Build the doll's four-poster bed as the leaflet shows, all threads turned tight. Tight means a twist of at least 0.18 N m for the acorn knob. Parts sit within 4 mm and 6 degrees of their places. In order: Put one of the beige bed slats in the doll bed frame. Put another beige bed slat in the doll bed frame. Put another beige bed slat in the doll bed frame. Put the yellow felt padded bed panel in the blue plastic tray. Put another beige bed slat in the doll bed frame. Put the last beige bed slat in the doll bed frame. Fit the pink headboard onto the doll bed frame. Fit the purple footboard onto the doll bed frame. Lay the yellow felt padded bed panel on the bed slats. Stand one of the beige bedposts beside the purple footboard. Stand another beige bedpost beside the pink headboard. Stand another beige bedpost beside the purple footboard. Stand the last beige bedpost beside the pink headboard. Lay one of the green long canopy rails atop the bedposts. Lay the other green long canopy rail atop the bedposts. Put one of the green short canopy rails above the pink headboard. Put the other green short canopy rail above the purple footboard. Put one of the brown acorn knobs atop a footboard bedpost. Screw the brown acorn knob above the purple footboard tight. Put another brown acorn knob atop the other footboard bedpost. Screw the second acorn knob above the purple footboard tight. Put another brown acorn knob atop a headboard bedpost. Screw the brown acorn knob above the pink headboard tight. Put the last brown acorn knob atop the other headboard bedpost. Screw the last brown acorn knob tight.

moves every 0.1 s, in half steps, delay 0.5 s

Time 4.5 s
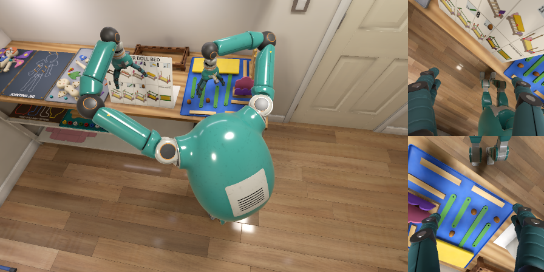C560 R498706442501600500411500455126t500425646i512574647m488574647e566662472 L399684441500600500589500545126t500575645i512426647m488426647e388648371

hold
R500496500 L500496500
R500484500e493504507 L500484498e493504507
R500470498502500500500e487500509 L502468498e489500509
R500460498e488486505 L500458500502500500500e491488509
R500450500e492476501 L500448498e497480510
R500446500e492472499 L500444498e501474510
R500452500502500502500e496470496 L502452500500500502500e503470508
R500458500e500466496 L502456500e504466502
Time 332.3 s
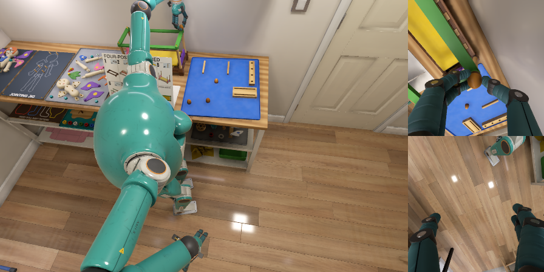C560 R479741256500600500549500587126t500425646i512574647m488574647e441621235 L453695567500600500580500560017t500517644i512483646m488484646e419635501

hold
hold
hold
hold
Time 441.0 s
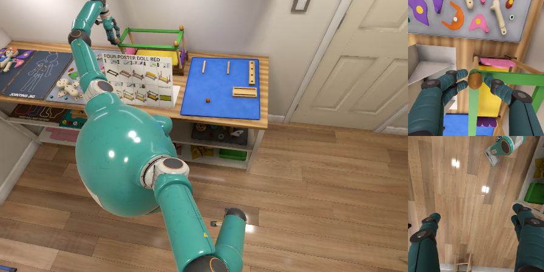C560 R517741277500600500497500600126t500425646i512574647m488574647e495621239 L354696539500600500492500600029t500524645i512477647m488477646e349644465

L501500498500384500500
L501500496498382499500
L501500498498382499500
L500500500498384501500
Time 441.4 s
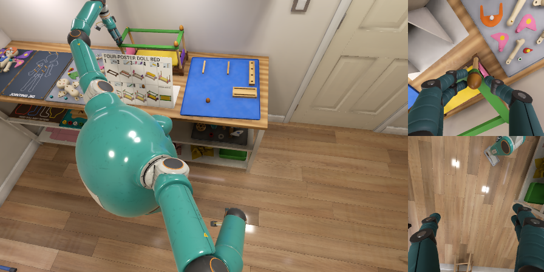C560 R517741277500600500497500600126t500425646i512574647m488574647e495621239 L354696539500600500418500558029t500524645i512477647m488477646e349644465

L502500499498384501500
L502500499498390501500
L500500500500432500500
L500500500500476500500
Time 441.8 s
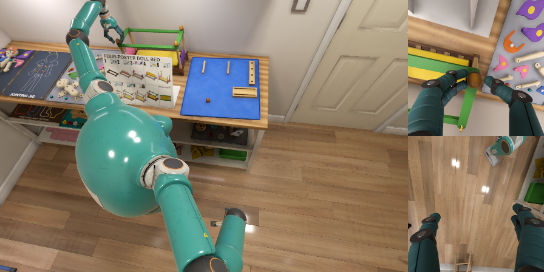C560 R517741277500600500497500600126t500425646i512574647m488574647e495621239 L354696538501600500403501474029t500524645i512477647m488477646e348643464

L500500500500496500500
hold
Lt500496500i500504500m500503500
Lt500495500i500505500m500504500
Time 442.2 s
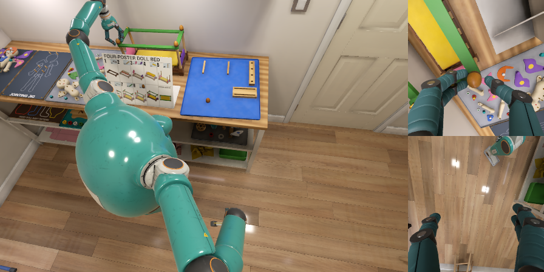C560 R517741277500600500497500600126t500425646i512574647m488574647e495621239 L355696538500600500451500413029t500524645i512477647m488477646e348643464

L499498498500504500500t500495500i500505500
L499498498500508500500t500495500i500505500m500504500
L499500498500520500500t500496500i500501500m500504500
L500500500502558499500t500499500i500501500m500501501
L498500501502596499500t500489495i500510496m500507497
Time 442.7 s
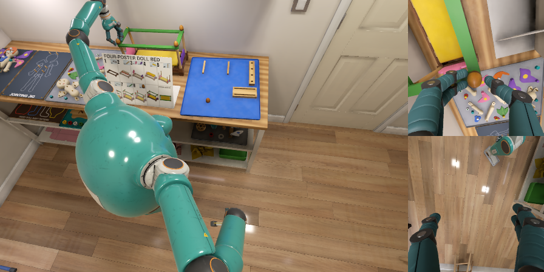C560 R517741277500600500497500600126t500425646i512574647m488574647e495621239 L355696538500600500455500411025t500521645i512480647m488479646e348643464

L498502501500612500500t500478489i500519492m500515493
L499502502500616500500t500474486i500523490m500519491
L499500502502616499500t500475487i500522491m500519492
L499498502502616499500t500473486i500524490m500521491
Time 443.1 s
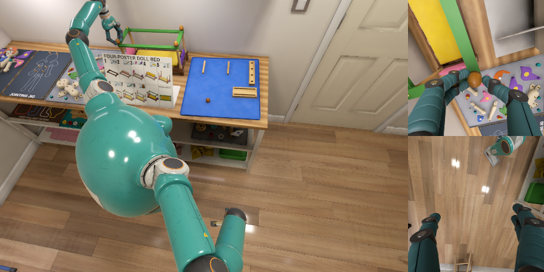C560 R517741277500600500497500600126t500425646i512574647m488574647e495621239 L355695538500600500444500417020t500519646i512481647m488482647e348643464

L499498502502616501500t500473486
L501498504502616501500e504494501
L501498502502616499500
L501498502502616499500
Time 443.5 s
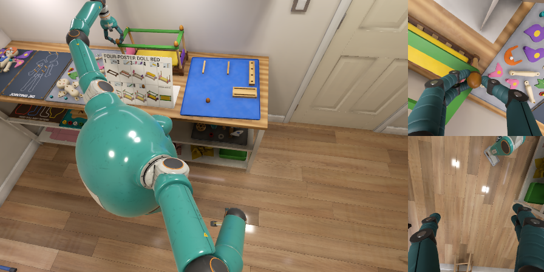C560 R517741277500600500497500600126t500425646i512574647m488574647e495621239 L354696538501600499401501485016t500516644i512483646m488483645e348644464

L501498502502616499500
L501498502502618499500
L502498499502618499500
L502498499502612501500
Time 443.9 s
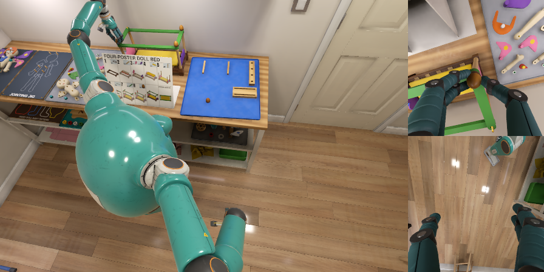C560 R517741277500600500497500600126t500425646i512574647m488574647e495621239 L354696539500600500425500566015t500515644i512483646m488483646e349644465

L500498500502592501500
L500498500502572499500
L499498498502560499500
L499498498502558499500
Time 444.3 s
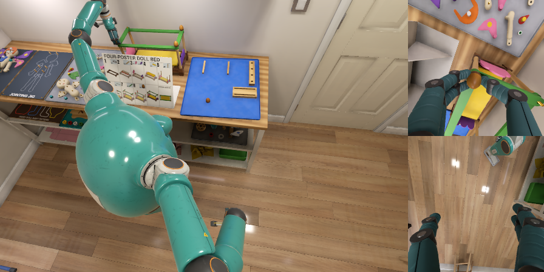C560 R517741277500600500497500600126t500425646i512574647m488574647e495621239 L355696539501600499513500599015t500515644i512483646m488483646e350644465

L499498498500558500500
L499498498500558500500
L499498498499558498500
L499498498501558498500
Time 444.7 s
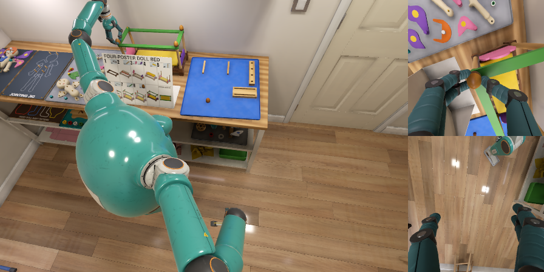C560 R517741277500600500497500600126t500425646i512574647m488574647e495621239 L355696539500600500562500579015t500516644i512483646m488483646e350644465

L499498498502558499500
L499498498500558500500
L499498498500558500500
L499498498500558500500
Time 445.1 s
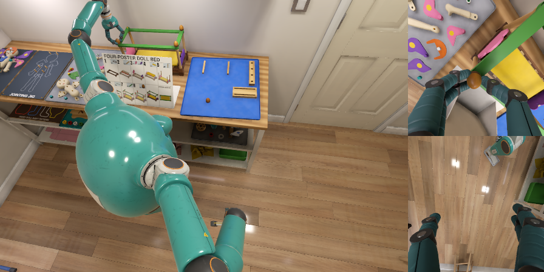C560 R517741277500600500497500600126t500425646i512574647m488574647e495621239 L356696539500600500589500546015t500516644i512483646m488484646e349644465

L499498498500558500500t500474486i500522490
L499498498499558498500
L499498496499558498500
L499498496502558499500
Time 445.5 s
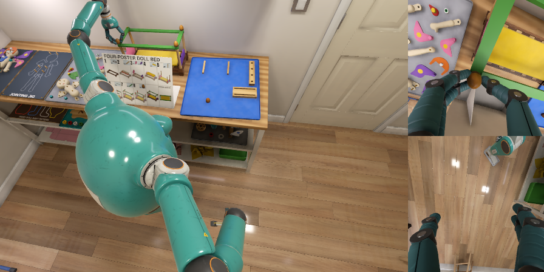C560 R517741277500600500497500600126t500425646i512574647m488574647e495621239 L356696539500600500600500504015t500516644i512483646m488484645e349644465

L499498498502558499500
L499498496500556500500
L499498498500544500500
L499498498500528500500
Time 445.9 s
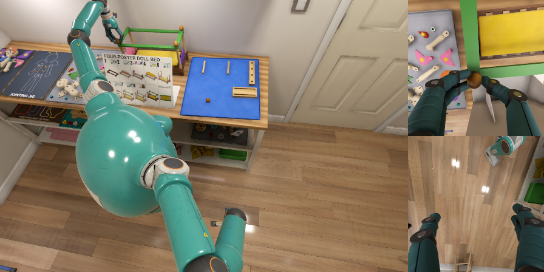C560 R517741277500600500497500600126t500425646i512574647m488574647e495621239 L356696539500600500590500457015t500516644i512483646m488484645e349644465

L499498498500520500500
L499498498500520500500
L499498498499520498500
L499498498499520498500
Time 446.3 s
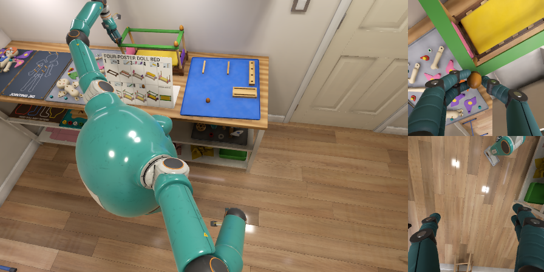C560 R517741277500600500497500600126t500425646i512574647m488574647e495621239 L355696539500600500569500428015t500516644i512483646m488484645e348644464

L501498498500520500500
L501498498500520500500
L501498498498522501500
L501498498498522501500
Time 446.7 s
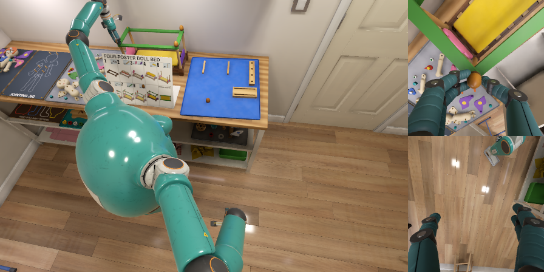C560 R517741277500600500497500600126t500425646i512574647m488574647e495621239 L355696538500600501557500418015t500516644i512483646m488484645e348644464

L501498498500520500500t500475487m500518492
L501498498500520500500
L500500500500496500500
hold
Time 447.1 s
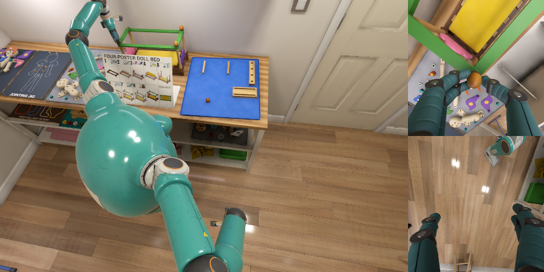C560 R517741277500600500497500600126t500425646i512574647m488574647e495621239 L355696538500600501545500411015t500516644i512483646m488485645e348644464

hold
hold
hold
L501498498t500483492i500515494m500512495
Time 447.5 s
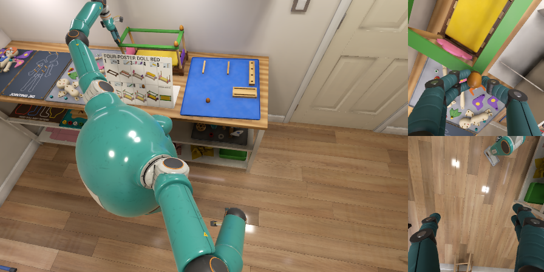C560 R517741277500600500497500600126t500425646i512574647m488574647e495621239 L355696538500600500533500406015t500516644i512483646m488485645e348644464

L501496498t500496498i500504499m500503499
Lt500501500i500499500m500499500
L500490500t500502500i500498500m500498500
L502466499t500503500i500497500m500497500
L508440498500496500500t500505500i500496500m500495500
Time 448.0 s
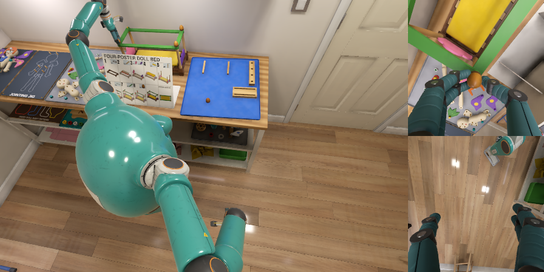C560 R517741277500600500497500600126t500425646i512574647m488574647e495621239 L355696538500600501538501408015t500516644i512483646m488485645e347644464

L530436495500490500500t500507500i500495500m500494500
L556446492500482500500t500506501m500495501
L586470489498474501500
L606494485498466501500m500498501
